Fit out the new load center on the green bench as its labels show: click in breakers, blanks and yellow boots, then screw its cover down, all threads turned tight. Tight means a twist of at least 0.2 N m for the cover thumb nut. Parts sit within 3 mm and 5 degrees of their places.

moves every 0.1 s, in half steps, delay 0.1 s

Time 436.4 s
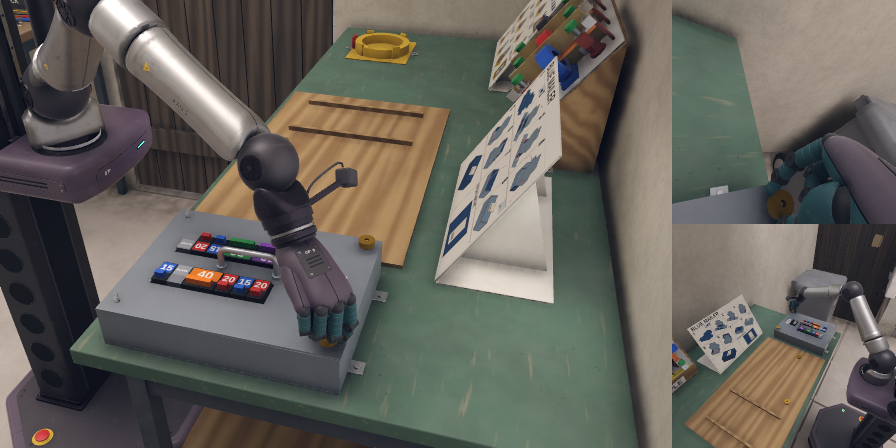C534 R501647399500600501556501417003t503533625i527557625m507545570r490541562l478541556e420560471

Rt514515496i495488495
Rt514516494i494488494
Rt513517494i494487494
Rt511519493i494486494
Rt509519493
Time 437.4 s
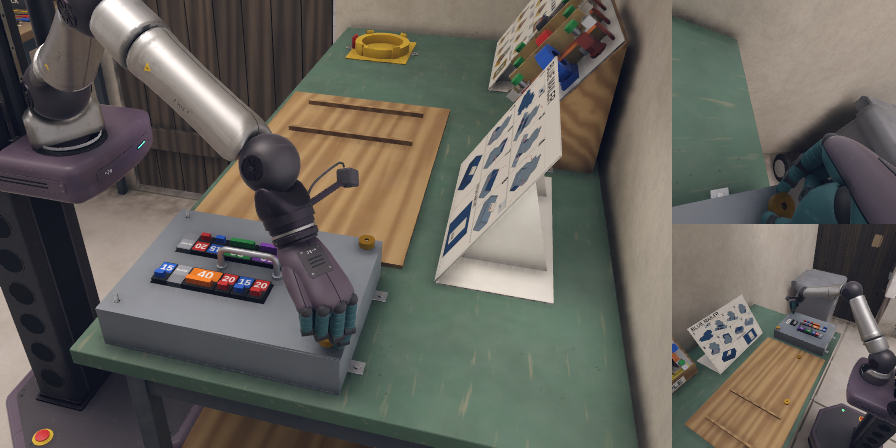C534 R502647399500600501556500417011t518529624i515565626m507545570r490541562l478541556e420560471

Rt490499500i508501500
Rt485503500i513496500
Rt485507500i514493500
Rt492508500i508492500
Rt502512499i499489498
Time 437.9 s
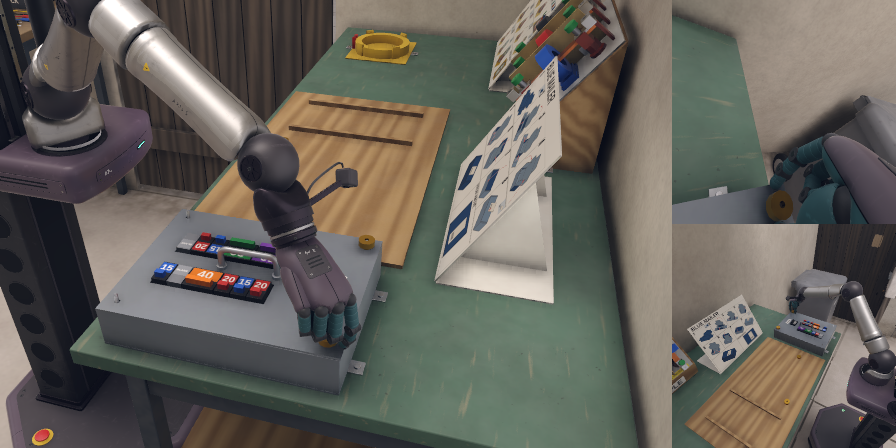C534 R501647399500600501556500417012t503528625i528565626m507545570r490541562l478541556e420560471

Rt511516498i492484495
Rt514518497i492483494
Rt515513498i494488496
Rt515513497i494489495
Rt515514496i493489494
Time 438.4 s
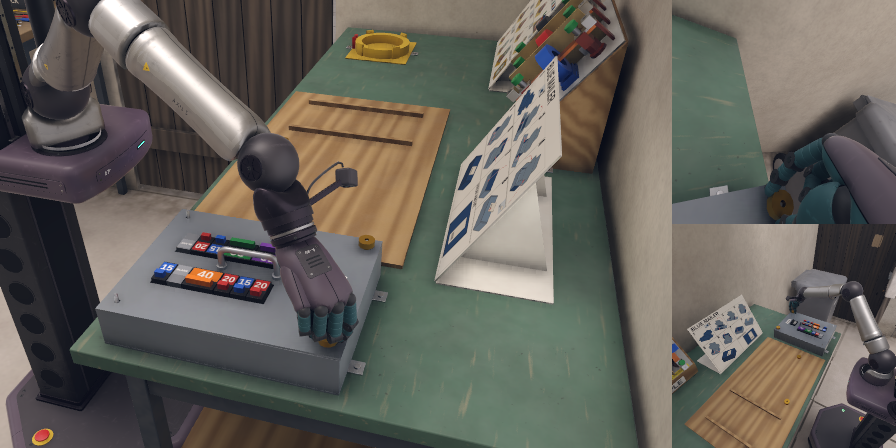C534 R501647399500600501556501417003t503533625i528556625m507545570r490541562l478541556e420560471

hold
Rt512517494i494487494
Rt512518493
Rt511519493i496485494
Ri498484494
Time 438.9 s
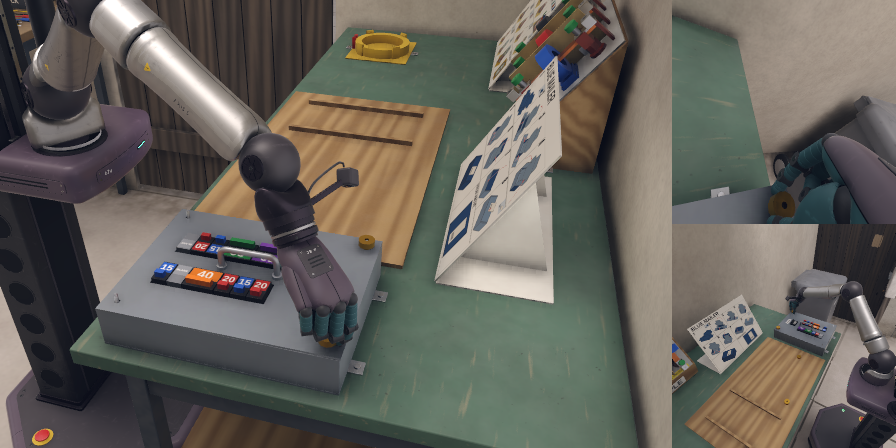C534 R502647399500600501556501417008t513530625i520561625m507545570r490541562l478541556e420560471

hold
Rt499497500i498504500
Rt498494500i499506500
Rt496494500
Rt491496500i505503500
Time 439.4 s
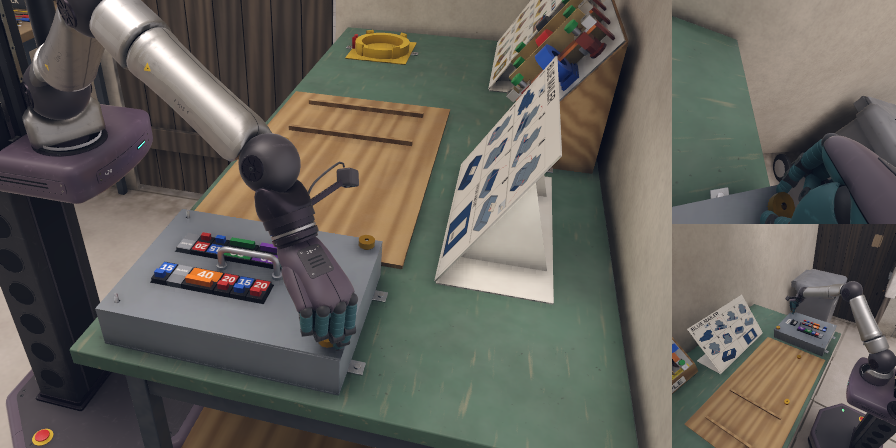C534 R501647399500600501556500417012t519529624i515565625m507545570r490541562l478541556e420560471

Rt486501500i511498500
Rt484506500i515494500
Rt489508500i511492500
Rt498511500i502491499
Rt508515498i494486496
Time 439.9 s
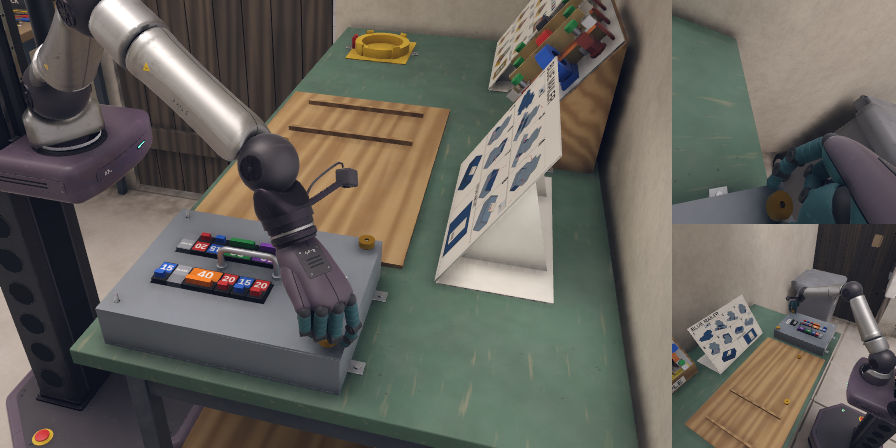C534 R501647399500600501556500417010t501530625i530562626m507545570r490541562l478541556e420560471

Rt513518497i491483494
Rt516513498i494488496
hold
Rt516513497i494488495
Rt514515496i493488494
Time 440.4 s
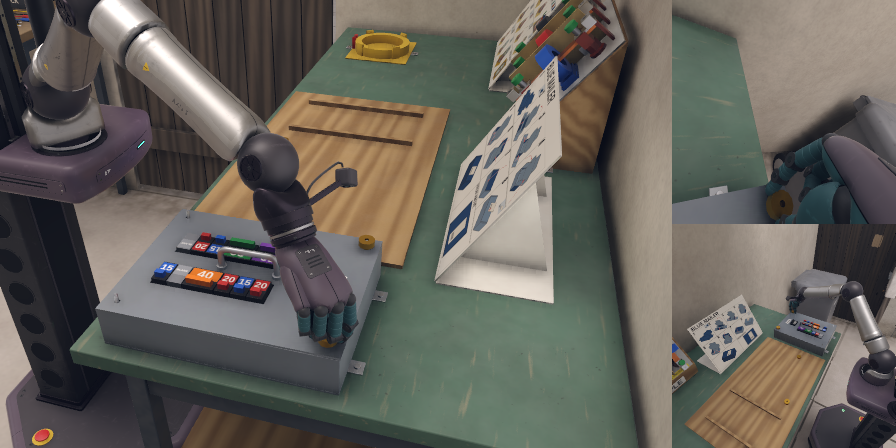C534 R501647399500600501556501417004t504532625i527557625m507545570r490541562l478541556e420560471

Rt514517494i493487493
Rt514518493
Rt512519493i496484494
Rt511520493
hold
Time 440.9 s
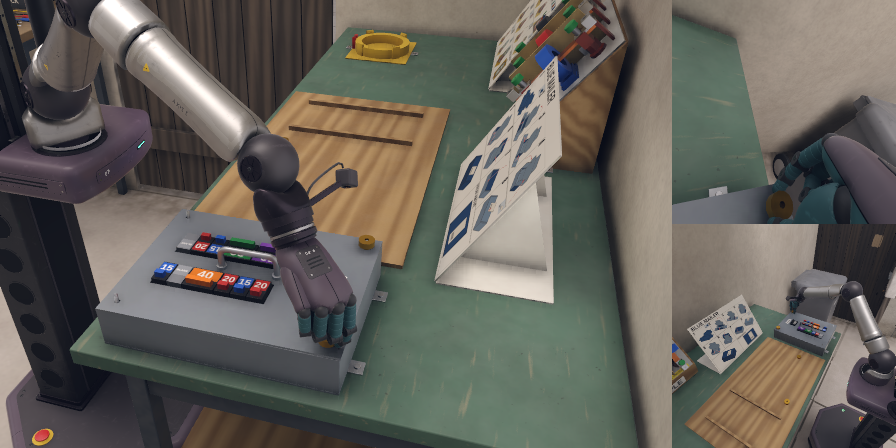C534 R501647399500600501556500417010t512529625i519562625m507545570r490541562l478541556e420560471

Rt502500500i498501500
Rt501497500i499504500
Rt500496500i499505500
Rt496497499i502503499
Rt490500500i509500500
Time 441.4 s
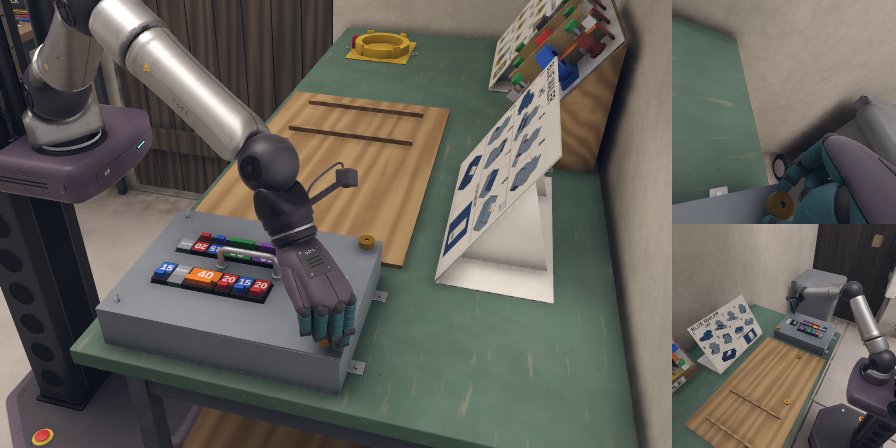C534 R501647399500600501556500417015t517526625i515567626m507545570r490541562l478541556e420560471

Rt485504500i514496500
Rt486507500i514493500
Rt494509499i506491499
Rt504513499i497487498
Rt512517498i492483495
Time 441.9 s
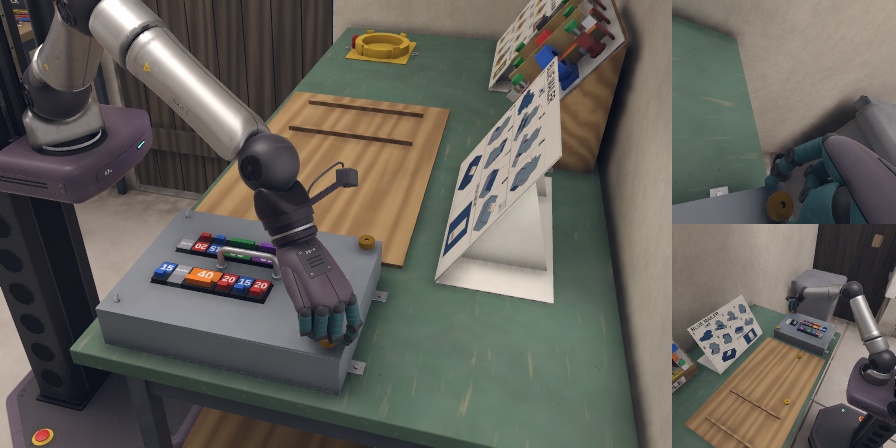C534 R501647399500600501556501417007t500531624i531561625m507545570r490541562l478541556e420560471

Rt516513499i493487496
Rt515512498
Rt515513497i493488495
Rt514514496i493487494
Rt514516495
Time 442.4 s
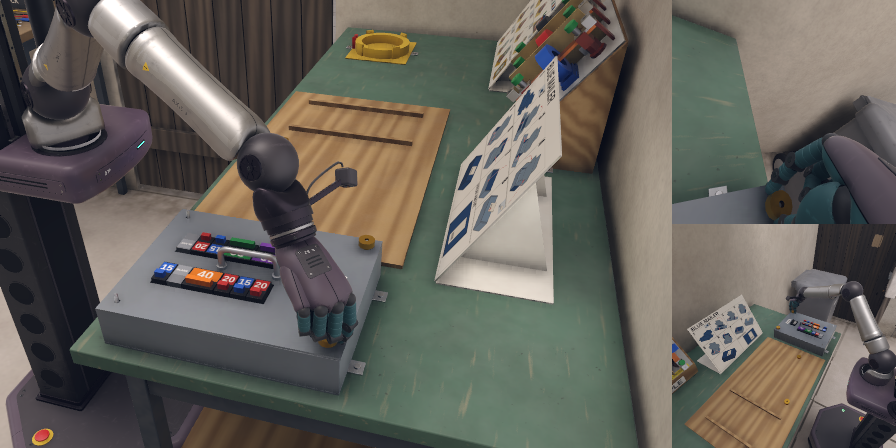C534 R501647399500600501556500417005t505532625i527558626m507545570r490541562l478541556e420560471

Rt514517494i494486493
Rt514518493
Rt513519493i496483493
Rt510520493
Rt502500500i497501500
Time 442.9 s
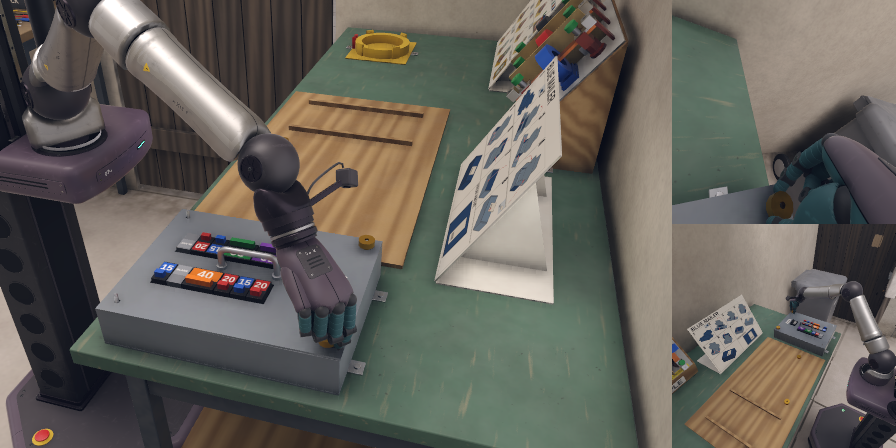C534 R501647399500600501556500417010t515529625i518563626m507545570r490541562l478541556e420560471

Rt500497500i499503500
Rt499495500i499505500
Rt497496500i500503500
Rt492498500i506501500
Rt486503500i512497500
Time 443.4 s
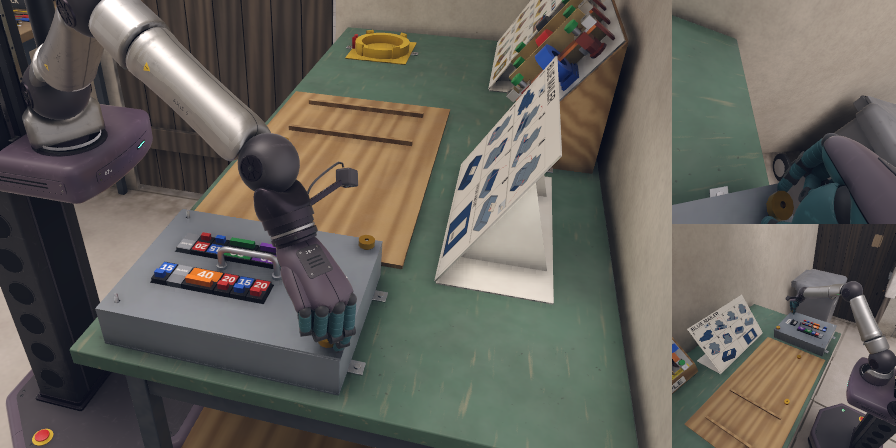C534 R501647399500600501556501417017t517525625i515568626m507545570r490541562l478541556e420560471

Rt485507500i515493500
Rt490509499i510492499
Rt500511499i501489498
Rt509515498i493485496
Rt513518497i491483494
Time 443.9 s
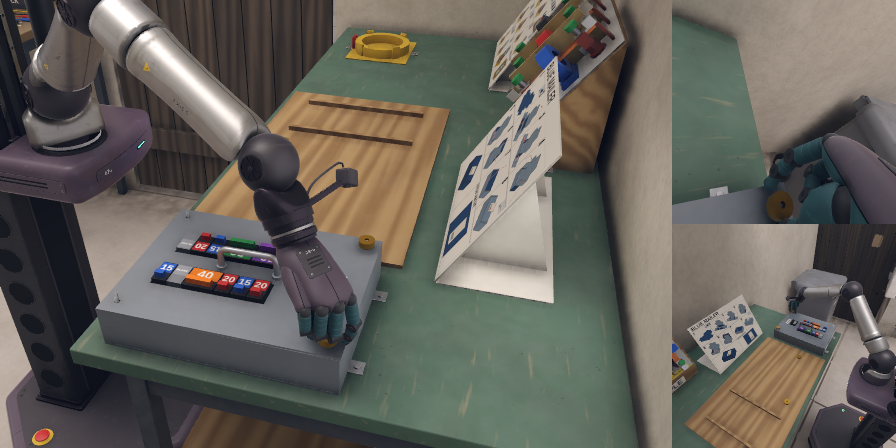C534 R501647399500600501556501417005t500532624i530559625m507545570r490541562l478541556e420560471

Rt515513498i494489496
Rt515513498
Rt515513497i494489495
Rt514515495
Rt514516495i493487494
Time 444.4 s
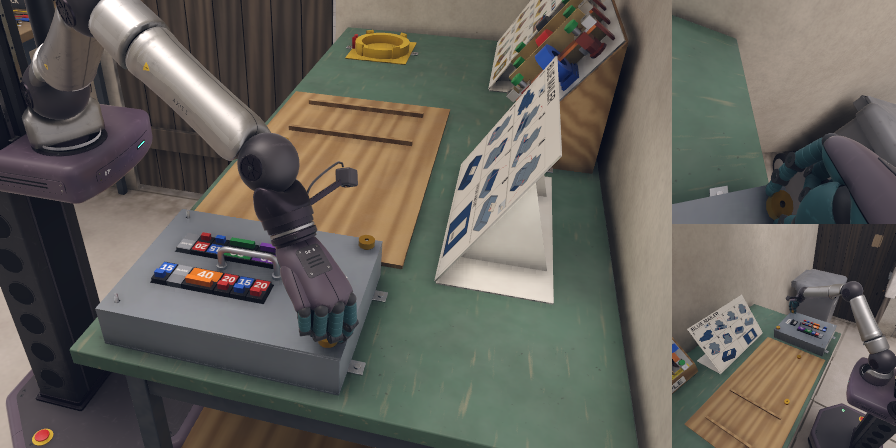C534 R501647399500600501556501417005t505531625i526557625m507545570r490541562l478541556e420560471

Rt513518494
Rt511519493i495485493
Rt509520493i498484494
hold
Rt499498499i499502500
